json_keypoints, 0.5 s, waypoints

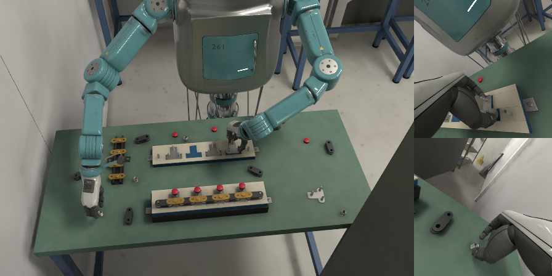R 597 -481 36, 0 0 -100, 97 -25 0, 12, tips 15 27 124, 15 66 125, 6 43 74. L 381 -7 43, 4 -7 -100, 87 50 0, 25, tips 16 -19 124, 15 -73 125, 6 -45 63. Base. Camera 1254 -188 1170, -63 6 -78, 10 100 -1
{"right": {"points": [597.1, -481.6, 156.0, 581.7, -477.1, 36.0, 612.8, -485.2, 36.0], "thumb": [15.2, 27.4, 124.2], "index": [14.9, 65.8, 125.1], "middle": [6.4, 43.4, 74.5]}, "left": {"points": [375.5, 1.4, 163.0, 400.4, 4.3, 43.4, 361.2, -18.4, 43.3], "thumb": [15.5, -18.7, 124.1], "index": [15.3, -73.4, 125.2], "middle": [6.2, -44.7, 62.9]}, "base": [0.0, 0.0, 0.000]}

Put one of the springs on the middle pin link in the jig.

{"right": {"points": [596.9, -483.2, 145.1, 581.6, -478.8, 25.1, 612.4, -486.8, 25.1], "thumb": [15.2, 27.6, 123.9], "index": [14.7, 65.7, 125.1], "middle": [6.3, 43.5, 75.0]}, "left": {"points": [376.2, 2.2, 160.9, 394.6, 1.2, 41.3, 368.2, -13.7, 41.2], "thumb": [16.3, -29.4, 122.3], "index": [16.4, -62.7, 123.4], "middle": [6.3, -44.8, 62.9]}, "base": [0.3, 0.2, 0.001]}
